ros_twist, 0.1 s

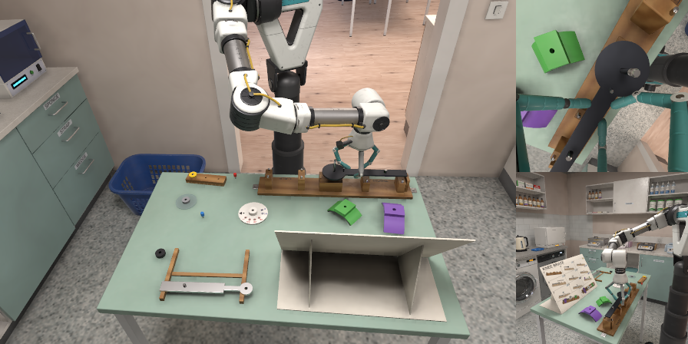R 384 85 51, -5 0 -100, -91 42 4, 34, tips 0 -26 167, 19 11 166, -18 11 167. Base. Camera 1171 -495 877, -74 22 -64, 34 94 -7

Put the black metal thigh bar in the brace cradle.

twist: {linear: {x: -0.001, y: -0.001, z: -0.005}, angular: {x: 0.00, y: 0.01, z: -0.05}}
gripper: {position: 0.019}
thumb: {thumb_x: 0.000, thumb_y: 0.000, thumb_z: 0.000}
index: {index_x: 0.000, index_y: 0.000, index_z: 0.000}
middle: {middle_x: 0.000, middle_y: 0.000, middle_z: 0.000}
cmd_vel: {linear: {x: 0.000, y: 0.000}, angular: {z: 0.00}}
